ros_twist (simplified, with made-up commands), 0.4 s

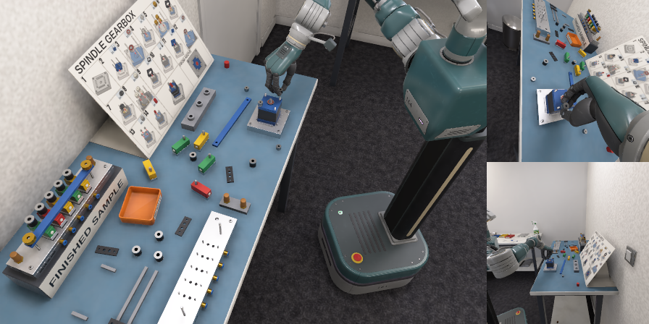R 452 -157 127, -1 1 -100, 91 42 -1, 8, tips 15 34 124, 24 58 125, 6 57 125, -10 42 58, -22 41 53. Base. Camera 713 699 915, -11 -60 -79, -99 17 0

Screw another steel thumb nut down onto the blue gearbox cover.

twist: {linear: {x: -0.002, y: 0.001, z: -0.008}, angular: {x: -0.01, y: 0.00, z: 0.03}}
gripper: {position: 0.000}
thumb: {thumb_x: -0.001, thumb_y: -0.003, thumb_z: 0.001}
index: {index_x: 0.000, index_y: 0.003, index_z: 0.001}
middle: {middle_x: 0.000, middle_y: 0.000, middle_z: 0.000}
ring: {ring_x: 0.001, ring_y: -0.001, ring_z: 0.002}
little: {little_x: 0.002, little_y: -0.003, little_z: 0.003}
cmd_vel: {linear: {x: 0.000, y: 0.000}, angular: {z: 0.000}}
